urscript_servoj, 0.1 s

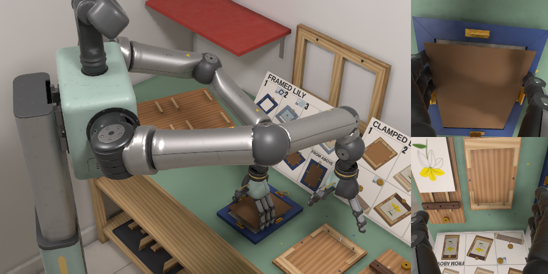R joints 102 26 -118 62 -75 20 8, 661 -274 234, -1 0 -100, -47 88 0, 126, tips 0 -82 141, 23 80 144, 0 80 143, -23 79 144. L joints 75 4 -106 70 -69 -1 95, 494 -17 38, -11 -4 -99, -47 88 2, 125, tips 0 71 145, 23 -71 145, 0 -71 145, -23 -71 145. Torso joints 815. Base. Camera -1 -1373 1443, 20 77 -61, 97 -25 -1
servoj([1.7821, 0.4574, -2.0674, 1.0877, -1.3011, 0.3498, 0.1444]) # right
rq_move(0) # right
set_thumb([0.000, -0.082, 0.141]) # right
set_index([0.023, 0.080, 0.144]) # right
set_middle([0.000, 0.080, 0.143]) # right
set_ring([-0.023, 0.079, 0.144]) # right
servoj([1.3140, 0.0704, -1.8530, 1.2181, -1.2085, -0.0247, 1.6498]) # left
rq_move(3) # left
set_thumb([0.000, 0.071, 0.145]) # left
set_index([0.023, -0.071, 0.145]) # left
set_middle([0.000, -0.071, 0.145]) # left
set_ring([-0.023, -0.071, 0.145]) # left
set_torso([0.815])
set_base([0.000, 0.000, 0.0000])

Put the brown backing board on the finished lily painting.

servoj([1.3138, 0.0682, -1.8557, 1.2033, -1.2071, -0.0197, 1.6388]) # left
rq_move(34) # left
set_thumb([0.000, 0.045, 0.150]) # left
set_index([0.023, -0.057, 0.149]) # left
set_middle([0.000, -0.056, 0.149]) # left
set_ring([-0.023, -0.055, 0.149]) # left
set_base([0.000, 0.000, -0.0004])
